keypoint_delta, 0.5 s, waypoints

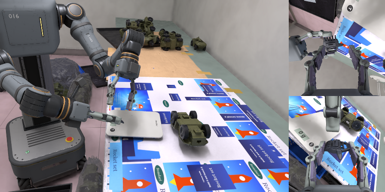R -74 421 557, 79 47 40, 60 -43 -67, 58. L -48 389 609, -12 79 -60, 84 41 36, 62. Camera 1171, 4 50 86, 100 -9 0

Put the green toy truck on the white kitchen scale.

R500500500506496493495505506 L653519554592482498492527507
